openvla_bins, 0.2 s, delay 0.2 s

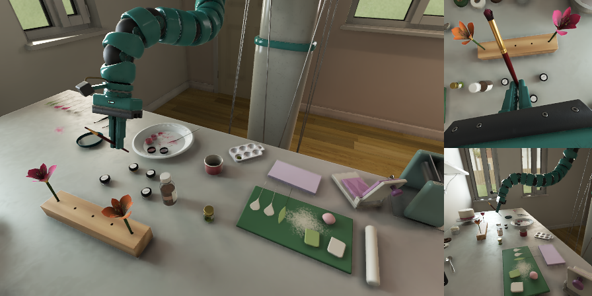R -273 -11 589, -13 97 23, -96 -17 20, 5. Camera 519, 1 -79 -61

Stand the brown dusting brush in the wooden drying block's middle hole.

117 143 99 114 130 135 12
